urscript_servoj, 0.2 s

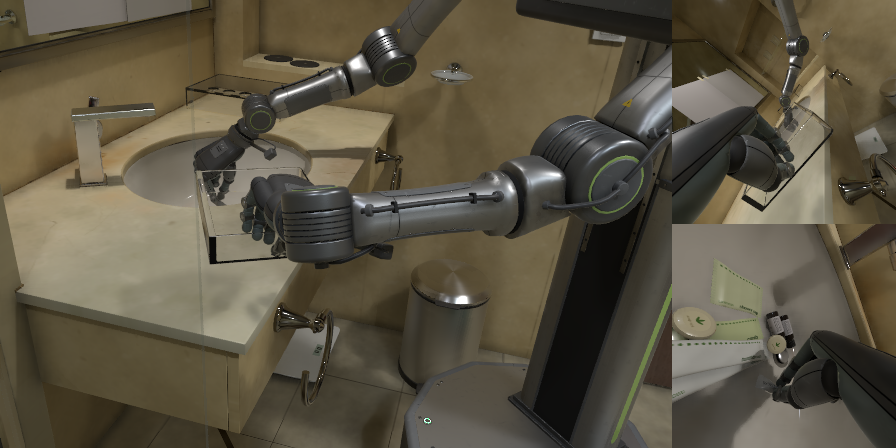R joints 5 37 57 30 -34 -21, 506 -694 679, -11 -35 -93, 99 2 -13, 0, tips 17 44 150, 19 63 150, 8 52 81, -12 49 72, -26 48 65. L joints 39 -6 51 66 -88 -108, 624 -89 883, 5 -53 -84, 40 78 -47, 1, tips 18 -45 147, 25 -65 149, 4 -63 149, -14 -62 144, -33 -61 130. Torso joints 866. Camera 950 582 1294, -48 -76 -45, -86 50 7
servoj([0.0940, 0.6379, 0.9969, 0.5200, -0.5995, -0.3720]) # right
rq_move(255) # right
set_thumb([0.017, 0.044, 0.150]) # right
set_index([0.019, 0.063, 0.150]) # right
set_middle([0.008, 0.052, 0.081]) # right
set_ring([-0.012, 0.049, 0.072]) # right
set_little([-0.026, 0.048, 0.065]) # right
servoj([0.6794, -0.0970, 0.8828, 1.1592, -1.5312, -1.8829]) # left
rq_move(254) # left
set_thumb([0.018, -0.045, 0.147]) # left
set_index([0.025, -0.065, 0.149]) # left
set_middle([0.004, -0.063, 0.149]) # left
set_ring([-0.014, -0.062, 0.144]) # left
set_little([-0.033, -0.061, 0.130]) # left
set_torso([0.866])

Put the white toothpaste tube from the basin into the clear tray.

servoj([0.0074, 0.6821, 1.2315, 0.5231, -0.6672, -0.2988]) # right
set_thumb([0.019, 0.056, 0.147]) # right
set_index([0.021, 0.056, 0.148]) # right
set_little([-0.025, 0.048, 0.065]) # right
servoj([0.6763, -0.0946, 0.8832, 1.1754, -1.5323, -1.8891]) # left
rq_move(255) # left
set_thumb([0.021, -0.077, 0.133]) # left
set_index([0.024, -0.049, 0.142]) # left
set_middle([0.005, -0.059, 0.146]) # left
set_ring([-0.013, -0.052, 0.139]) # left
set_little([-0.033, -0.062, 0.130]) # left
